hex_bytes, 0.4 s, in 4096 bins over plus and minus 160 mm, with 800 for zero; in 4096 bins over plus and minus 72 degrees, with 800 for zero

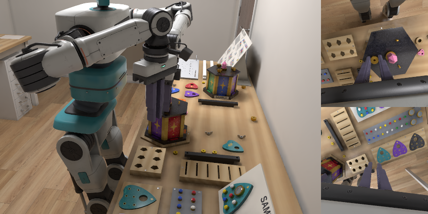R -3 396 713, 0 100 0, -62 0 -79, 16. L 43 524 1017, -1 100 0, 17 0 98, 24. Base. Camera 683, 2 46 89, 100 -4 0

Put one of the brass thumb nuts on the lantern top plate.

800800800800800800E068007FF8007F97FFD50E3A800800800
